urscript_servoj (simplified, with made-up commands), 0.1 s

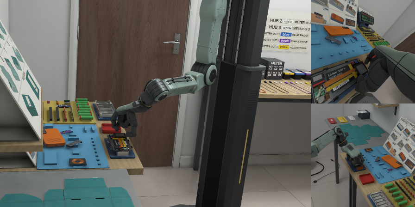R joints -21 -5 98 -40 -91 96, 479 6 40, 11 -1 -99, 27 -96 4, 29, tips 22 23 129, 22 90 130, 8 53 89, -13 48 79. Torso joints 779. Camera 1319 1510 705, -53 -80 -29, -85 53 9
servoj([-0.3633, -0.0900, 1.7102, -0.6963, -1.5806, 1.6728])
rq_move(192)
set_thumb([0.022, 0.023, 0.129])
set_index([0.022, 0.090, 0.130])
set_middle([0.008, 0.053, 0.089])
set_ring([-0.013, 0.048, 0.079])
set_torso([0.779])

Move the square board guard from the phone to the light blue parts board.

servoj([-0.3425, -0.1449, 1.7614, -0.6835, -1.4516, 1.5369])
set_thumb([0.023, 0.024, 0.129])
set_index([0.022, 0.089, 0.130])
set_ring([-0.013, 0.048, 0.080])
